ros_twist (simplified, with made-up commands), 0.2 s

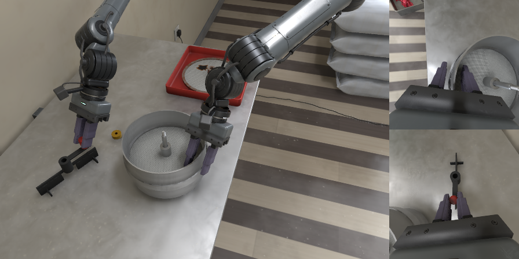R 696 -402 943, 55 -14 -82, -24 -97 0, 18. L 684 -87 953, 54 -14 -83, -21 -98 3, 35. Base. Camera 1120 70 1575, -64 -24 -73, -33 95 -2

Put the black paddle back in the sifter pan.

right_twist: {linear: {x: -0.003, y: 0.004, z: 0.038}, angular: {x: 0.00, y: 0.00, z: 0.00}}
right_gripper: {position: 0.007}
left_twist: {linear: {x: -0.012, y: 0.002, z: 0.035}, angular: {x: 0.00, y: 0.00, z: 0.00}}
left_gripper: {position: 0.035}
cmd_vel: {linear: {x: 0.000, y: 0.000}, angular: {z: 0.00}}
